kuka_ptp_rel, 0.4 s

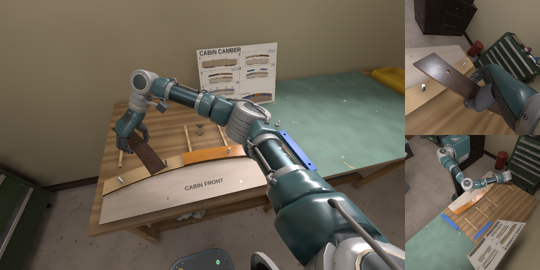R joints 75 9 -72 70 105 -83 -64, 508 132 116, -3 0 -100, -53 85 2, 46, tips 15 16 124, 24 77 125, 6 77 125, -10 42 56, -22 42 51. Torso joints 711. Base. Head -13 50. Camera 130 -19 568, 63 -15 -77, -23 -97 0

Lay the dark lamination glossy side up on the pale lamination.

PTP_REL {A1 1.58, A2 -7.17, A3 -1.56, A4 -7.55, A5 2.38, A6 -16.12, A7 -24.21}
GRIP(31.6)
